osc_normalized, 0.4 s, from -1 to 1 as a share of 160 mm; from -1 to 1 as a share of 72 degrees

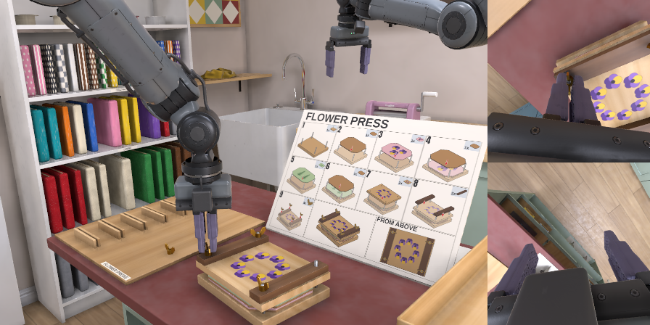R 662 -126 1200, 16 -3 -99, -2 -100 3, 94. L 221 377 942, 0 0 -100, -25 -97 0, 9. Base. Camera -509 491 1286, 94 -24 -26, -26 -96 -4

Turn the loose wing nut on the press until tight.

[0.000, 0.000, 0.000, 0.000, 0.000, 0.000, -1.00, 0.000, 0.000, 0.000, 0.000, 0.000, -0.005, 0.35, 0.000, 0.000, 0.000]
